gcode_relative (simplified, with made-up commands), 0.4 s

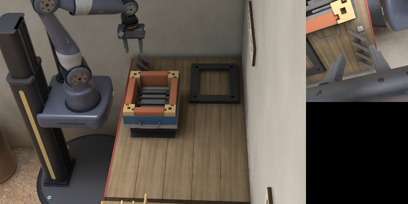R 293 133 236, 0 0 -100, -100 -1 0, 50. Base. Camera 641 -1440 1465, -13 71 -69, 99 11 -8

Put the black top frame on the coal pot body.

G91 G1 X-0.1 Y-1.9 Z0.3
M100 (base) 0.0 12.8 0.0
